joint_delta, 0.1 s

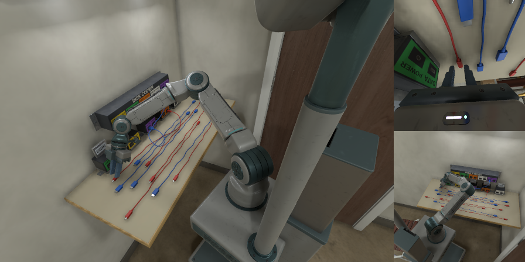R joints 25 63 72 99 -43 45 -44, 546 284 32, -6 50 -87, -99 -12 -1, 23. Torso joints 472. Base. Camera -93 442 676, 52 -58 -62, -77 -64 -4

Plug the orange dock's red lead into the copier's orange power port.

R495507487504492484502500 B500500500
